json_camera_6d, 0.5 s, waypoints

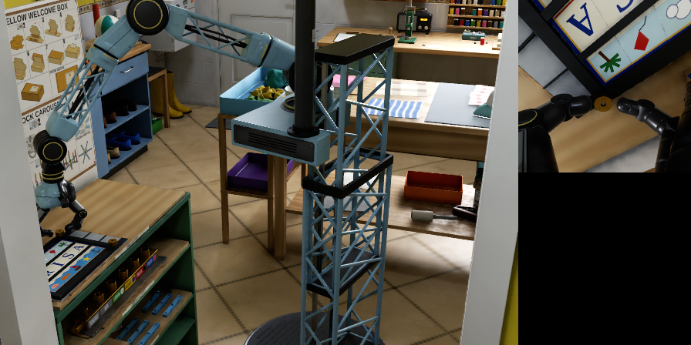R -598 182 1965, -2 92 39, -86 18 -48, 33, tips 0 -30 157, 30 117 164, 0 27 160, -30 117 163. Base. Camera 978, -1 -92 -40
{"arm": {"position": [-0.598, 0.182, 1.965], "rotation": [0.509, 0.343, -0.790, -0.861, 0.177, -0.477], "gripper": 0.033, "thumb": [0.000, -0.030, 0.157], "index": [0.030, 0.117, 0.164], "middle": [0.000, 0.027, 0.160], "ring": [-0.030, 0.117, 0.163]}, "base": [0.000, 0.000, 0.000]}

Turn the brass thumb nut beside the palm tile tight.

{"arm": {"position": [-0.598, 0.160, 1.956], "rotation": [0.509, 0.343, -0.790, -0.861, 0.178, -0.477], "gripper": 0.032, "thumb": [0.000, -0.029, 0.157], "index": [0.030, 0.124, 0.157], "middle": [0.000, 0.027, 0.160], "ring": [-0.030, 0.125, 0.157]}, "base": [0.000, 0.000, 0.000]}
